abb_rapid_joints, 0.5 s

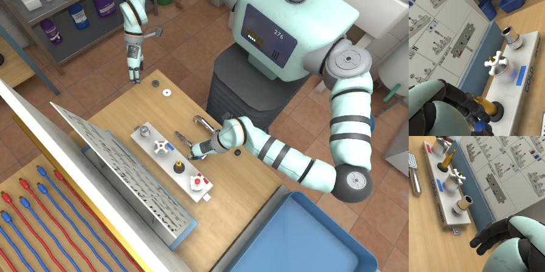R joints 42 95 -50 130 82 -43 32, 407 -270 153, 0 0 -100, 81 59 0, 45, tips 13 10 105, 20 68 105, 5 68 105. L joints 75 58 -80 123 62 -70 85, 451 96 124, 0 0 -100, -87 49 0, 9, tips 13 -28 104, 20 -48 105, 5 -52 105. Torso joints 250. Base. Camera 653 234 881, -32 -22 -92, -71 70 9
T_ROB_R: MoveAbsJ [41.8,94.8,-50.3,130.2,82.0,-42.7,32.5], vmax, fine, tool0;
T_ROB_R: g_MoveTo 44.9;
T_ROB_R: Set_thumb [12.5,10.5,104.7];
T_ROB_R: Set_index [19.9,68.0,105.2];
T_ROB_R: Set_middle [5.5,68.0,105.4];
T_ROB_L: MoveAbsJ [75.2,58.0,-79.8,123.0,62.1,-69.6,84.6], vmax, fine, tool0;
T_ROB_L: g_MoveTo 9.0;
T_ROB_L: Set_thumb [12.7,-28.2,103.9];
T_ROB_L: Set_index [20.0,-47.7,104.8];
T_ROB_L: Set_middle [5.3,-51.9,105.3];
Set_torso [250.3];
Set_base [0.0,0.0,0.0];

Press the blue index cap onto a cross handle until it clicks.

T_ROB_R: MoveAbsJ [41.7,94.6,-50.3,130.2,81.8,-42.6,32.5], vmax, fine, tool0;
T_ROB_R: g_MoveTo 45.5;
T_ROB_R: Set_thumb [12.5,10.0,104.6];
T_ROB_R: Set_index [19.9,68.5,105.2];
T_ROB_R: Set_middle [4.7,67.9,105.4];
T_ROB_L: MoveAbsJ [83.9,40.2,-79.7,101.6,71.5,-65.2,71.0], vmax, fine, tool0;
T_ROB_L: g_MoveTo 0.0;
T_ROB_L: Set_thumb [13.7,-45.1,97.9];
T_ROB_L: Set_index [18.1,-39.7,101.7];
T_ROB_L: Set_middle [5.0,-41.9,100.2];
Set_torso [251.2];
